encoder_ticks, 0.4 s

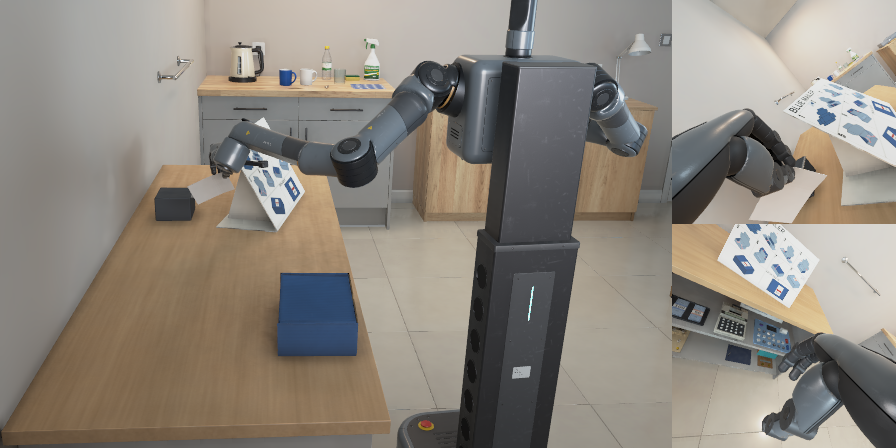R joints 25 52 -32 122 62 -66 -4, 517 -111 996, 1 1 -100, 54 84 2, 57, tips 17 10 124, 27 84 124, 6 84 124, -16 83 121. L joints -43 45 49 97 115 -36 -58, 336 697 1010, 58 9 -81, -80 -11 -59, 0, tips 17 -40 123, 24 -53 124, 6 -55 124, -13 -52 120. Torso joints 738. Base. Camera -1520 733 1519, 93 -18 -34, -18 -98 3
2329,2634,1679,3439,2748,1292,2007,57,17,10,124,27,84,124,6,84,124,-16,83,121,1558,2556,2601,3153,3360,1643,1391,0,17,-40,123,24,-53,124,6,-55,124,-13,-52,120,738,0,0,2048

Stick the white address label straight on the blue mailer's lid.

2332,2632,1677,3436,2747,1292,2006,58,17,10,124,27,84,124,6,84,124,-16,83,121,1560,2558,2599,3150,3359,1643,1391,0,18,-45,121,23,-48,123,6,-54,123,-13,-52,121,738,-119,5,1987
